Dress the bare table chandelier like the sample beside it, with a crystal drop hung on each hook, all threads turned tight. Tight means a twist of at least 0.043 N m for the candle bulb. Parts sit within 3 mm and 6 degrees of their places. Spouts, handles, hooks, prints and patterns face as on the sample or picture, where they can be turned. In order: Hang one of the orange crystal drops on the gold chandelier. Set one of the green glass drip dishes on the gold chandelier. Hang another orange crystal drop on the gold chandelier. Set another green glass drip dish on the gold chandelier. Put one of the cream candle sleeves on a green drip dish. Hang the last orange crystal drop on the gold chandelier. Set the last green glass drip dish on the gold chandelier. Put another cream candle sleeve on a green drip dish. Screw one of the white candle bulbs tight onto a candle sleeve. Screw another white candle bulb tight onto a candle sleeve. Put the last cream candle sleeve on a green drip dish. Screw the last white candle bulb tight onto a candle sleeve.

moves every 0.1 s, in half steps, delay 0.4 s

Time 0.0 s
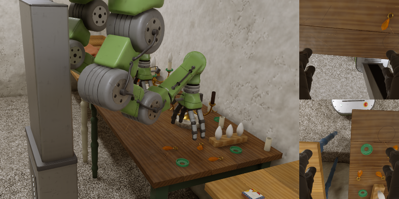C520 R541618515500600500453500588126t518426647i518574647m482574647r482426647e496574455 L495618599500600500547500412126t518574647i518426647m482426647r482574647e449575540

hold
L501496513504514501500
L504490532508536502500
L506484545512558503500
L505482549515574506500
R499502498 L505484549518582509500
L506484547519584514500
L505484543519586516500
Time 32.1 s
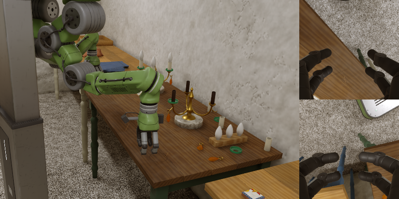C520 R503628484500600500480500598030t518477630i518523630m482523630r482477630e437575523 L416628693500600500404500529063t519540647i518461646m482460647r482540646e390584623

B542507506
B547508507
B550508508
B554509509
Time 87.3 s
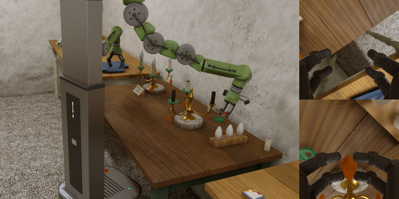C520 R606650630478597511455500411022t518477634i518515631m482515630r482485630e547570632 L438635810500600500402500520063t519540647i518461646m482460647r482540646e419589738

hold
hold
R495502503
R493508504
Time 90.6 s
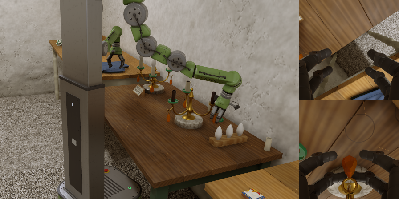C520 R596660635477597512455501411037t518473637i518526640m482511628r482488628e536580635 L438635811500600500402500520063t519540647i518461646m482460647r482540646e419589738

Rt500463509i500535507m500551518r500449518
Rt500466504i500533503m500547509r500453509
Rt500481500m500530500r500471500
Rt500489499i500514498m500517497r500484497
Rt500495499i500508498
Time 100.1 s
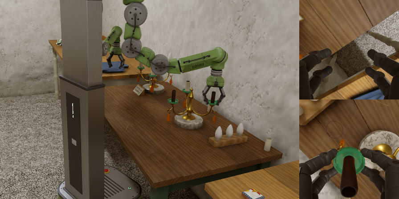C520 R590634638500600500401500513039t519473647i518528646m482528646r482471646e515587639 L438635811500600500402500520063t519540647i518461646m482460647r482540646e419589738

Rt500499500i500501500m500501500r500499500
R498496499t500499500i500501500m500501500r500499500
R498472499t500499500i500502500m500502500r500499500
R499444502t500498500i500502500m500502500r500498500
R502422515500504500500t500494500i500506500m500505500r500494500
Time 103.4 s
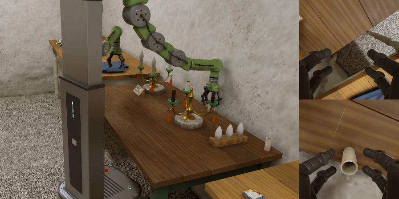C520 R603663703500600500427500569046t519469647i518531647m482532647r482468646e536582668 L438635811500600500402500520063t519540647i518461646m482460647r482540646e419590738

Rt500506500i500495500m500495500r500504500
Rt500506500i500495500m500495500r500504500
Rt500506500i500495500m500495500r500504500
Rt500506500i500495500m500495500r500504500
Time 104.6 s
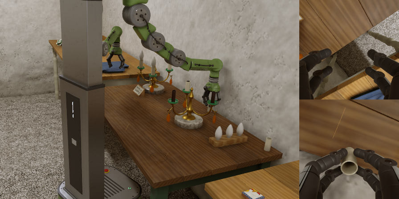C520 R603663703500600500427500569005t519493647i518514647m482514647r482484646e536582668 L438635811500600500402500520063t519540647i518461646m482460647r482540646e419590738

Ri500500499m500494499r500504500
Rm500494499r500505500
Rt499504498i500495499m500496498r500503499
Rt499508497i500490497m500491496r500508497
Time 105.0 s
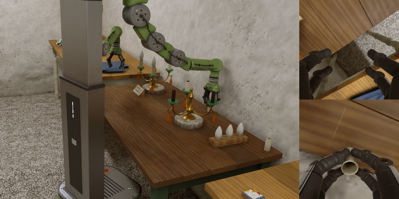C520 R603662703500600500427500569000t519495647i518510647m482511647r482488646e536582668 L438635811500600500402500520063t519540647i518461646m482460647r482540646e419590738

Rt499510495i500485494m500486493r500512494
Rt499510495i500486494r500512494
Ri500486494
R499492498
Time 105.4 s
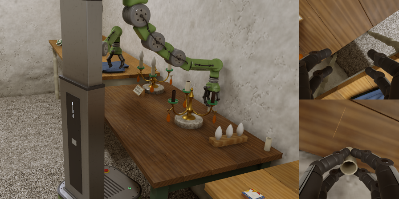C520 R603662703500600500427500569000t519495647i518510647m482508647r482490647e536582668 L438635811500600500402500520063t519540647i518461646m482460647r482540646e419590738

R498480499
R495462503
R489444509
R476422518
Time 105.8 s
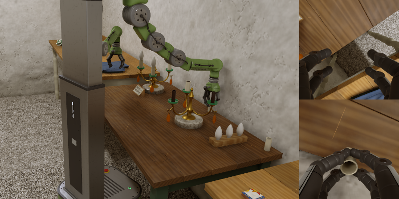C520 R602662703500600500427500569000t519496647i518508646m482506646r482493645e536583668 L438635811500600500402500520063t519540647i518461646m482460647r482540646e419590738

R465402528499502502500
R459392534
R456388538498502501500
R455386542498504501500
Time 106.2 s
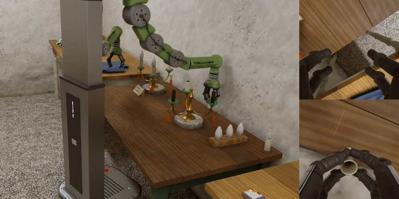C520 R601653705500600500427500569000t519496647i518508646m482506646r482493645e532584668 L438635811500600500402500520063t519540647i518461646m482460647r482540646e419590738

R456388540
R459394536499502502500
R462406533e489434518 Le500502500
R470428525
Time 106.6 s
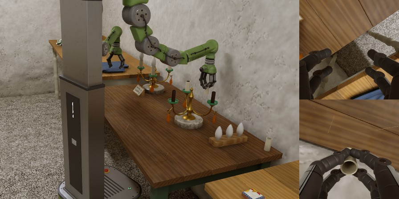C520 R592629712501600500429500570000t519496647i518508646m482506646r482493645e528580671 L438635811500600500402500520063t519540647i518461646m482460647r482540646e419590738

R479452515
R490478507
Re496482499
hold
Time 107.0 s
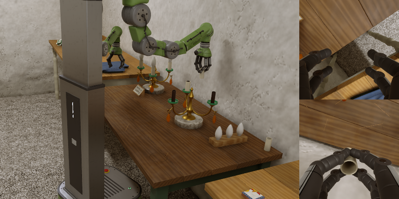C520 R584607720500600500430500571000t519496647i518508646m482506646r482493645e526568675 L438635811500600500402500520063t519540647i518461646m482460647r482540646e419590738

hold
R497500497
B497495498
B493484493
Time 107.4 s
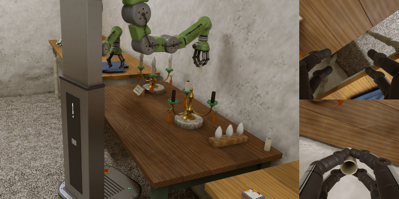C520 R582603722500600500430500571000t519496647i518508646m482506646r482493645e526565676 L438635811500600500402500520063t519540647i518461646m482460647r482540646e419590738

B487472487
B482461483
B477453479
B474447476
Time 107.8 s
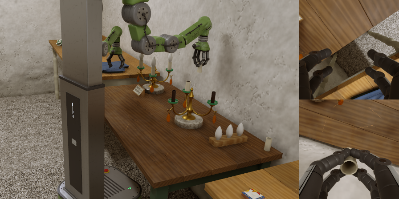C520 R582603720500600499430501571000t519496647i518508646m482506646r482493645e527565672 L439636810500600499402500520063t519540647i518461646m482460647r482540646e420590735

B472445475
B473444475
B474447476
B477452478
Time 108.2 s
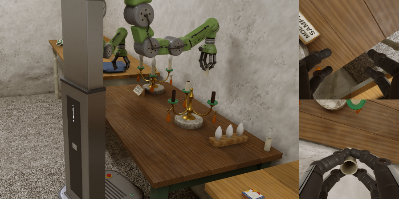C520 R592603692500600499434500575000t519496647i518508646m482506646r482493645e534565646 L454635790500600500403500526063t519540647i518461646m482460647r482540646e432590715

B480459481
B485468485
B490479490
B495491496
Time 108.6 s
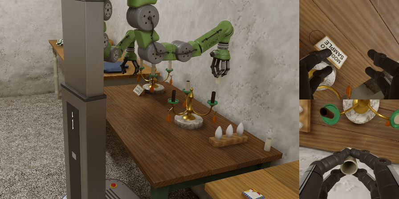C520 R602603655499600500440500580000t519496647i518508646m482506646r482493645e541565614 L472635762500600500406500533063t519540647i518461646m482460647r482540646e444590691

hold
hold
hold
hold
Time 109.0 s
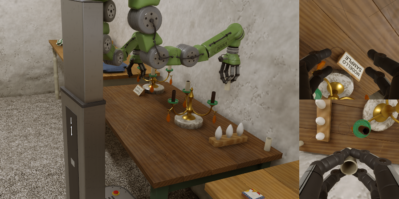C520 R607603634499600500443500582000t519496647i518508646m482506646r482493645e543565600 L480635747500600500407500537063t519540647i518461646m482460647r482540646e449590680

hold
R499500496
hold
hold
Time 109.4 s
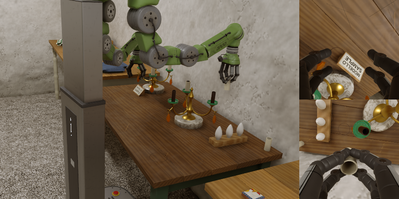C520 R606603636500600499443500582000t519496647i518508646m482506646r482493645e543565600 L480636749500600499407500536063t519540647i518461646m482460647r482540646e448590680

hold
R492496500500498500500
R482490499500494500500
R464482502500484500500e472480494 Le500502500
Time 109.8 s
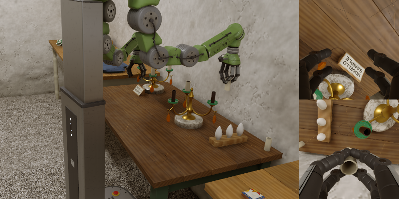C520 R606603635500600500443500582000t519496647i518508646m482506646r482493645e543565600 L480635748500600500407500536063t519540647i518461646m482460647r482540646e448590680

R448480506500476500500
R437496510500468500500
R435516509500464500500
R457526505502472501500
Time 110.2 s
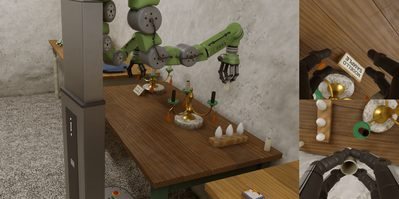C520 R604602636500600500440500580000t519496647i518508646m482506646r482493645e539563600 L480635748500600500407500536063t519540647i518461646m482460647r482540646e448590680

R483528501502484501500
R496518499
hold
hold
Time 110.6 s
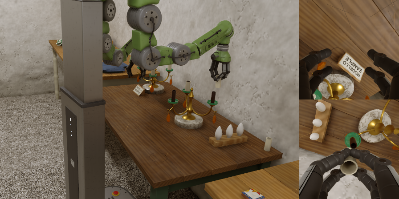C520 R590603638500600500422500563000t519496647i518508646m482506646r482493645e530566597 L480635748500600500407500536063t519540647i518461646m482460647r482540646e448590680

hold
hold
hold
R499508498 Le501512502
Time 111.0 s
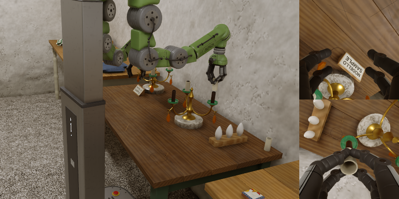C520 R590605638500600500420500560000t519496647i518508646m482506646r482493645e529567597 L480635748500600500407500536063t519540647i518461646m482460647r482540646e448590680

R497514497
R497516497498500501500
R499516498e500500500
R499532498499500502500e501510498
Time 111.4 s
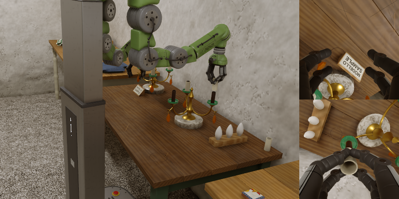C520 R590606638500600501420500561000t519496647i518508646m482506646r482493645e529568597 L480635748500600500407500536063t519540647i518461646m482460647r482540646e448591680

R499546498499500504500e498518499
R499558498497500503500
R499562498497500503500
R499550498497500503500
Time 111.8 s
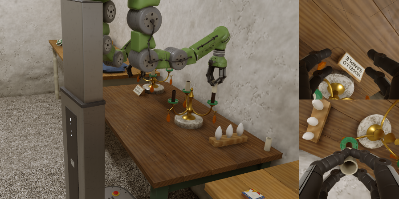C520 R590611638499600499420500561000t519496647i518508646m482506646r482493645e529570597 L480635748500600500407500536063t519540647i518461646m482460647r482540646e449592681

R499532496
R497516497
hold
hold
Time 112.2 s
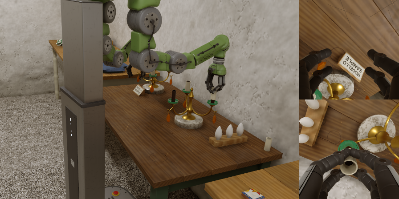C520 R590622638496600497420499560000t519496647i518508646m482506645r482493645e530575598 L480635748500600500407500536063t519540647i518461646m482460647r482540646e449592681

Rt499509495i500487494m500489495r500509496
R497500495500502500500t499499498i500497497m500499498r500500499
Rt499481500i500514500m500517501r500484501
R499496496t499472501i500527501m500529502r500473502
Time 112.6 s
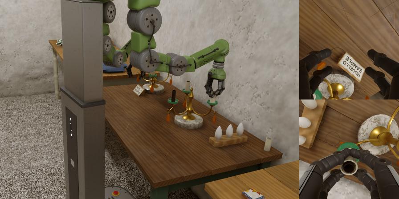C520 R590624638496600497420499561000t519496647i518508646m482505645r482493645e530576598 L480635748500600500407500536063t519540647i518461646m482460647r482540646e449592681

R499472496500498500500t499472501i500530501m500531502r500471502
R500446492500490500500t500482499i500519500m500520500
R509438467502460501500t500493499m500508499r500492499
R519444441504428501500i500502500r500498500
R527470426504414501500
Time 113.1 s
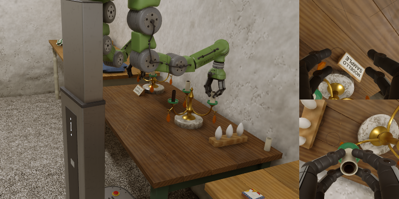C520 R590623638496600497421499561032t518475647i518523647m482524647r482476647e530575597 L480635748500600500407500536063t519540647i518461646m482460647r482540646e449592681

R531500426504410501500r500501500
R535524435504408501500
R538534446502410501500i500499500
R539540457502410499500
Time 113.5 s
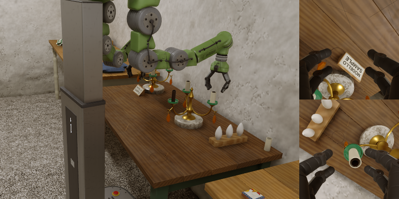C520 R594611627497600498402497520057t518464646i518537646m482536646r482463647e530566593 L480635748500600500407500537063t519540647i518461646m482460647r482540646e449592681

R539544463502410499500
R540548468502410499500
R542550470505410497500
R547554472505410497500
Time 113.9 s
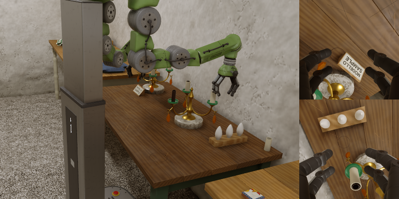C520 R601616616497600498408496461057t518464646i518536647m482536646r482464646e533566588 L480635748500600500407500536063t519540647i518461646m482460647r482540646e449592681

R551558475503410497500
R555564482501414496500e546510500 Le500498500
R553568488501422496500
R535558495501446496500
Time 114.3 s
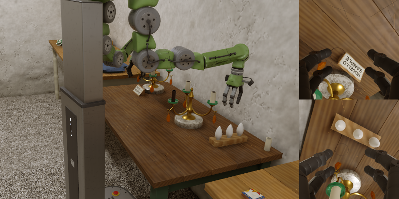C520 R611627609498600499453498412056t518464646i518536647m482536646r482464646e540566587 L480635748500600500407500536063t519540647i518461646m482460647r482540646e449592681

R515544500501472496500
R500526500
Re499518498
Re499516498
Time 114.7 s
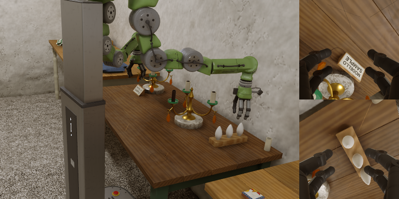C520 R622641606499600500511500401056t518464646i518536647m482536646r482464646e549567587 L480635748500600500407500536063t519540647i518461646m482460647r482540646e449592680

hold
R500500500500500500500
hold
hold
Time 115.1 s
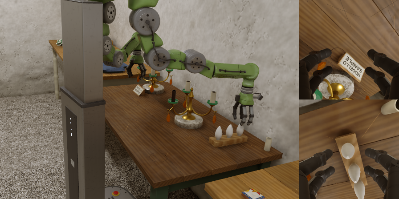C520 R623646606500600500518500402056t518464646i518536647m482536646r482464646e549570587 L480635748500600500407500536063t519540647i518461646m482460647r482540646e449592680

R498516499t500503500i500497500m500497500r500503500
R498534499t500505500i500495500m500495500r500505500
R498550499i500495500
R500556500t500505500i500495500m500495500r500505500
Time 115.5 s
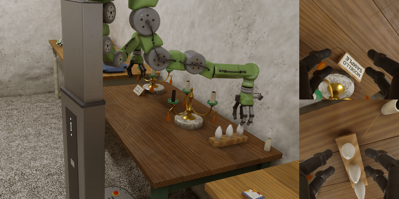C520 R623646606500600500518500402056t518464646i518536647m482536646r482464646e549570587 L480635748500600500407500536063t519540647i518461646m482460647r482540646e449592680

R500546500t500505500i500495500m500495500r500505500
R498528499t500505500i500495500m500495500r500505500
R496512499t500505500i500495500m500495500r500505500
Rt500505500i500495500m500495500r500505500
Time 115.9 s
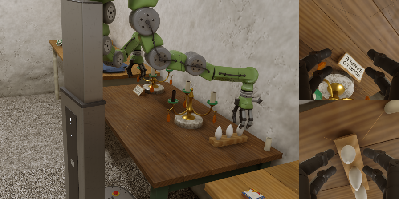C520 R623654606499600500518500402047t518468646i518532647m482532646r482468646e551573588 L480635748500600500407500536063t519540647i518461646m482460647r482540646e449592681

R498500499t500504500i500495500m500495500r500505500
Rt500504500i500495500m500496500r500505500
Rt500504500i500495500m500496500r500504500
Rt500504500i500495500m500496500r500504500
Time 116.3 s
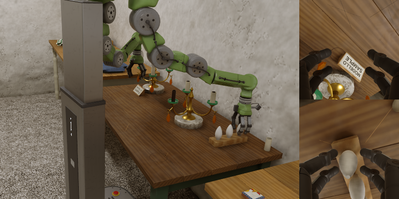C520 R623659606500600500518500402036t518474646i518526647m482527646r482474646e552574588 L480635748500600500407500536063t519540647i518461646m482460647r482540646e449592680

Rt500504500i500495500m500496500r500504500
Rt500504500i500495500m500496500r500504500
Rt500504500i500495500m500496500r500504500
Rt500504500i500495500m500496500r500504500
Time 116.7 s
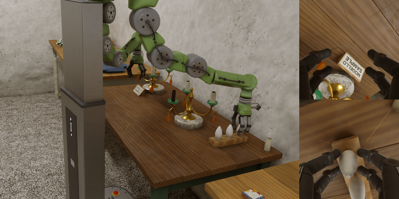C520 R623659606500600500518500402025t518480646i518520647m482522646r482479646e552574588 L480635748500600500407500536063t519540647i518461646m482460647r482540646e449592680

Rt500504500i500495500m500496500r500504500
Rt500501500i500498499m500499500r500501500
Rt500503498i500493497m500494498r500505498
Rt500507497i500489495m500489496r500511496
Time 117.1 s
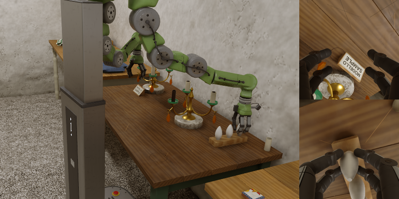C520 R623659606500600500518500402015t518484646i518515647m482517646r482483646e552574588 L480635748500600500407500536063t519540647i518461646m482460647r482540646e449592680

Rt500509496i500486494m500487494r500513494
Rt500505498i500492497m500492497r500509497
Rr500508497
Rm500494498
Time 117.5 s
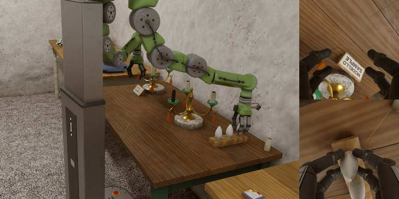C520 R623659606500600500518500402009t518487646i518512646m482515646r482485646e552574588 L480635748500600500407500536063t519540647i518461646m482460647r482540646e449592680

hold
hold
R498488499
R498474499
R496452507500496500500
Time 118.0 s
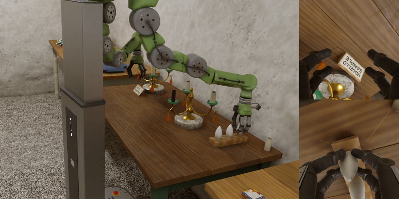C520 R623659606500600500518500402008t519487645i518512646m482514646r482486646e552574588 L480635748500600500407500536063t519540647i518461646m482460647r482540646e449592680

R492434521500492500500
R484424550500484500500
R475420576500476500500t500505498i500491496m500491497r500510496
R470420591500470500500t500506498i500489496r500511496
